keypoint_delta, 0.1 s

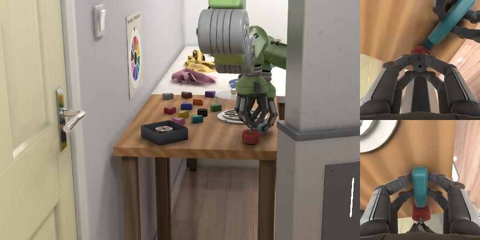R 251 570 1888, -7 98 -19, 94 0 -34, 20, tips 19 -18 146, 18 19 146, -18 19 145, -18 -18 145. L 211 524 1778, 0 100 -1, 96 0 27, 0, tips 19 6 146, 18 -7 146, -18 -5 146, -18 6 146. Base. Camera 591, 0 28 96, 100 2 0

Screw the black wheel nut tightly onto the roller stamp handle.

R500499500514501495486501505t499532484i501454470m501453466r501546467 L500505499500499500500499500t499492496i500513494m500512494r500488494 B500500500
